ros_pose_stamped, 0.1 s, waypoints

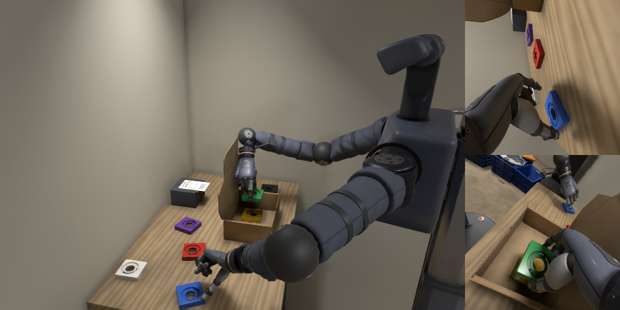R 544 -75 959, -15 -4 -99, -26 97 0, 48, tips 14 4 125, 15 89 126, 6 45 63, -10 43 56, -22 41 51. L 495 359 891, 51 48 -71, -70 71 -2, 61, tips 15 5 124, 15 -99 125, 6 -43 74, -10 -40 66, -22 -40 59. Base. Camera 30 1006 1618, 45 -81 -39, -87 -48 0
right_pose: {position: {x: 0.5437, y: -0.0753, z: 0.9592}, orientation: {x: 0.131, y: -0.988, z: 0.012, w: 0.079}}
right_gripper: {position: 0.0480}
right_thumb: {thumb_x: 0.0145, thumb_y: 0.0037, thumb_z: 0.1246}
right_index: {index_x: 0.0152, index_y: 0.0888, index_z: 0.1256}
right_middle: {middle_x: 0.0062, middle_y: 0.0446, middle_z: 0.0628}
right_ring: {ring_x: -0.0100, ring_y: 0.0427, ring_z: 0.0559}
right_little: {little_x: -0.0217, little_y: 0.0414, little_z: 0.0509}
left_pose: {position: {x: 0.4946, y: 0.3590, z: 0.8911}, orientation: {x: -0.352, y: 0.855, z: 0.137, w: 0.356}}
left_gripper: {position: 0.0612}
left_thumb: {thumb_x: 0.0153, thumb_y: 0.0050, thumb_z: 0.1245}
left_index: {index_x: 0.0153, index_y: -0.0990, index_z: 0.1254}
left_middle: {middle_x: 0.0064, middle_y: -0.0434, middle_z: 0.0738}
left_ring: {ring_x: -0.0097, ring_y: -0.0404, ring_z: 0.0657}
left_little: {little_x: -0.0217, little_y: -0.0395, little_z: 0.0591}
base: {forward: 0.0000, left: 0.0000, turn_left: 0.000}

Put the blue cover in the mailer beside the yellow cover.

right_pose: {position: {x: 0.5440, y: -0.0754, z: 0.9591}, orientation: {x: 0.125, y: -0.989, z: 0.011, w: 0.079}}
right_gripper: {position: 0.0325}
right_thumb: {thumb_x: 0.0158, thumb_y: 0.0248, thumb_z: 0.1236}
right_index: {index_x: 0.0165, index_y: 0.0678, index_z: 0.1245}
right_middle: {middle_x: 0.0062, middle_y: 0.0446, middle_z: 0.0627}
right_ring: {ring_x: -0.0102, ring_y: 0.0429, ring_z: 0.0556}
right_little: {little_x: -0.0214, little_y: 0.0414, little_z: 0.0508}
left_pose: {position: {x: 0.4947, y: 0.3638, z: 0.8892}, orientation: {x: -0.353, y: 0.854, z: 0.141, w: 0.354}}
left_gripper: {position: 0.0605}
left_index: {index_x: 0.0155, index_y: -0.0983, index_z: 0.1255}
left_middle: {middle_x: 0.0064, middle_y: -0.0434, middle_z: 0.0739}
left_ring: {ring_x: -0.0098, ring_y: -0.0404, ring_z: 0.0655}
left_little: {little_x: -0.0211, little_y: -0.0392, little_z: 0.0587}
base: {forward: 0.0000, left: 0.0000, turn_left: 0.001}
